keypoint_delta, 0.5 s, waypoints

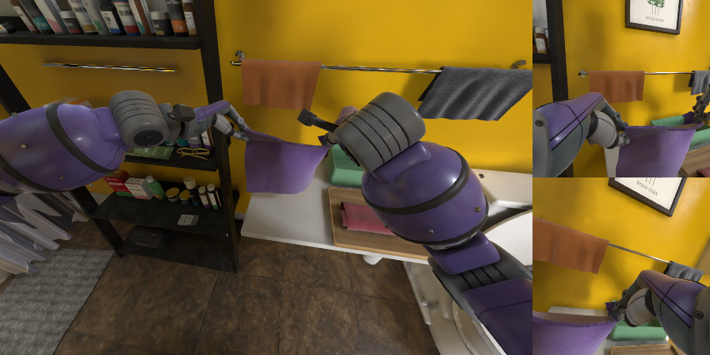R 152 239 364, -9 88 47, 52 -36 77, 0, tips 14 47 122, 24 44 123, 6 62 125, -10 43 56. L -52 240 396, 65 74 16, -15 33 -93, 0, tips 16 -39 126, 27 -48 125, 5 -48 125, -10 -43 55. Base. Head 9 45. Camera 534, 0 70 71, 100 0 0

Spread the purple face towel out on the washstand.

R496526554509495515509492513t503513494i497494498m500492496r500499501 L497528554503495517502492516t501475490i494511495m500509495r500500500 B500500500 E501500
